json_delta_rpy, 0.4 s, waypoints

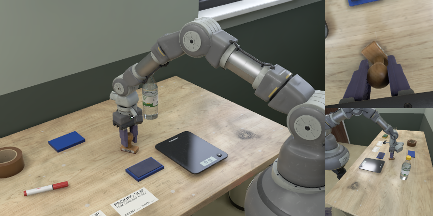R 608 171 43, 0 0 -100, 0 100 0, 30. Camera -382 841 828, 67 -56 -48, -64 -77 -1

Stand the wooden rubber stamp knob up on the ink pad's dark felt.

{"arm": {"position": {"x": -18.5, "y": 3.8, "z": 38.9}, "rotation": {"roll": 0.0, "pitch": -0.1, "yaw": 12.0}, "grip": 0.21}}
